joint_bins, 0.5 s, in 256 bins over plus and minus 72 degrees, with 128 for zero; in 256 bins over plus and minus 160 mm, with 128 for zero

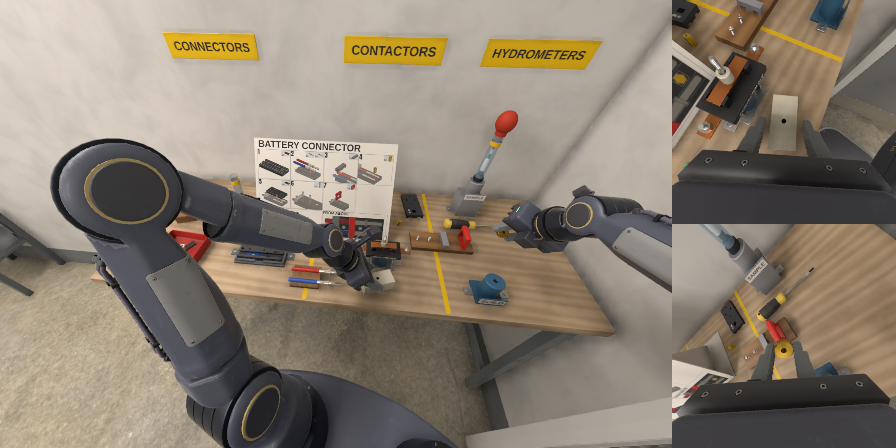R joints 27 23 36 93 -30 38 -145, 583 -216 152, 54 23 -81, -20 -90 -39, 26. L joints -5 16 9 128 12 15 123, 406 62 53, 34 -48 -81, -82 -57 0, 52. Torso joints 394. Base. Head 21 46. Camera 47 28 609, 65 25 -72, 36 -93 0

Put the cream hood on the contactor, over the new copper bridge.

128 128 128 128 128 128 128 36 129 136 129 127 129 120 126 121 128 128 128 128 128 128
